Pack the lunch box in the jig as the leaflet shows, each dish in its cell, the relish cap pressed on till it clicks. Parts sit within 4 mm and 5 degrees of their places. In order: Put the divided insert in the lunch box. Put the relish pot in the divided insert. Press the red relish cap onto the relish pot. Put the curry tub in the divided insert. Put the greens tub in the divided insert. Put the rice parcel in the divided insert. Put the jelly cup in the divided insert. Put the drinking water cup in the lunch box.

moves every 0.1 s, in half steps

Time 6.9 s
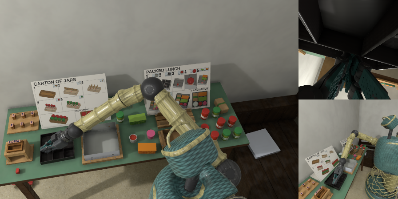C550 R365843445420557481523500403002e511747475

R502450500
R510426500500502500500
R521412501
R548416506
R577434507500502500500
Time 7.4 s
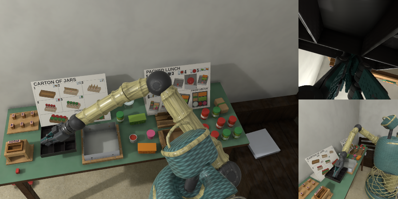C550 R372823445420557482522500402002e518727467

R599462511
R609488510
R610500508500500498500
R613502510
R613504511500500498500
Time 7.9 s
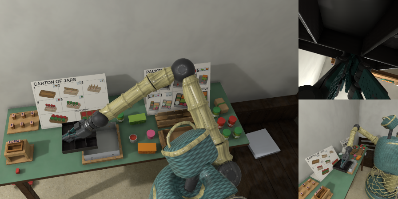C550 R403819449419557484520501402002e547728488

R611504512e604510551
R605504509e597504538
R592504506498500498500e582504527
R562514504e554514523
R535524502500500498500e527522519
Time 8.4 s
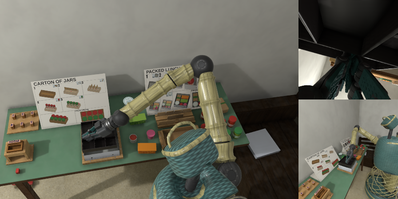C550 R426821451419557484519500402002e571732500

R513520501e508516510
Re500504502
hold
hold
R500500500
hold
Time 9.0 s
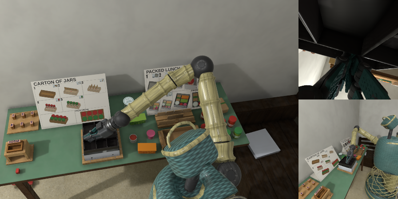C550 R427823451420558484519500402002e572734501

R500508500
R498526500
R498540500
R500544500
R502544500
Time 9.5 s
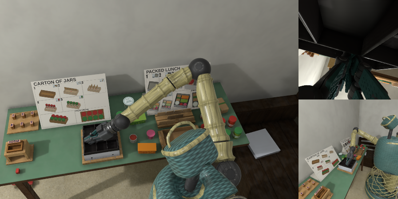C550 R427830451420558484519500402002e571743506

R500546498
R500546500
R500540500
R500530500
R500524498
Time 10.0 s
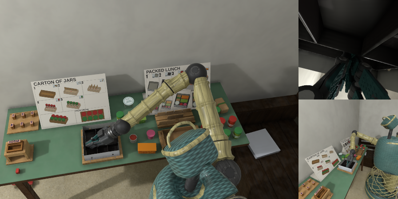C550 R427841452420557484519500402002e569757511

R500516498
hold
hold
hold
R500500500500500500510
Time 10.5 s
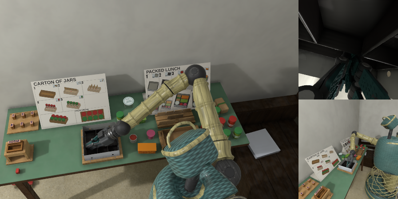C550 R427843451420557484519500402003e569759512

R500500500500500500504
R500498500
R500492500
R500486500e498480492
R500482500e502472491
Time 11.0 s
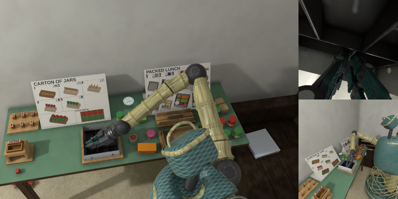C550 R427841452420557484519500402010e569757511

R500480498
R500476498
R500468500
R500456500
R500446500
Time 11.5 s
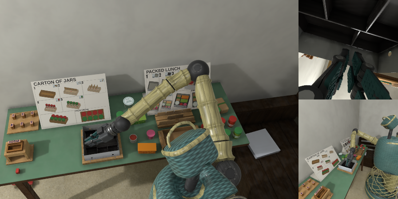C550 R427832451420557484519500402010e570748508

R500450500
R500464500
R498482500
R498494500
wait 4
R500500498
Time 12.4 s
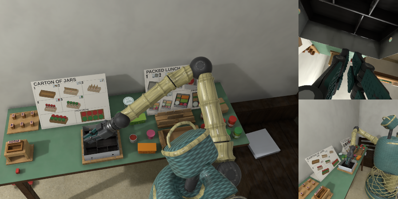C550 R427826451420557484519500402010e571737503

hold
hold
hold
R509494502503496493503
R519486504505494487500e488392429
R525480503507492486511e482372402
